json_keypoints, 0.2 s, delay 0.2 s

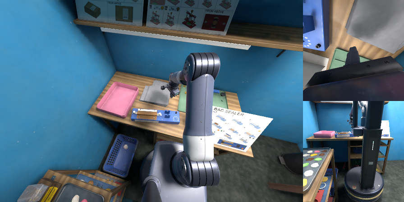R 559 129 901, 5 -5 -100, 76 65 0, 0. Base. Head 14 56. Camera 11 171 1603, 54 14 -83, 24 -97 0
{"arm": {"points": [553.4, 135.3, 1020.9, 551.4, 122.5, 901.2, 566.5, 135.6, 901.2]}, "base": [0.0, 0.0, 0.000], "head": [0.245, 0.977]}

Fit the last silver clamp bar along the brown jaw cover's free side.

{"arm": {"points": [626.9, 42.1, 1004.6, 634.0, 26.6, 885.4, 644.0, 43.9, 885.4]}, "base": [-0.1, 0.2, 0.000]}
